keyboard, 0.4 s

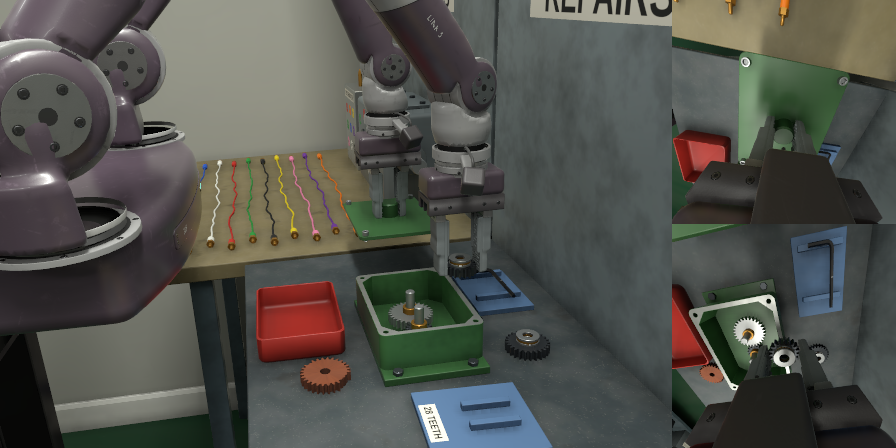R 141 334 750, 0 100 -1, 99 0 15, 41. L 66 329 963, -1 100 0, 99 1 14, 27. Base. Camera 428, -2 34 94, 100 6 0

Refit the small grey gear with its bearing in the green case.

R> a54 f6 w2 x10 L> x10
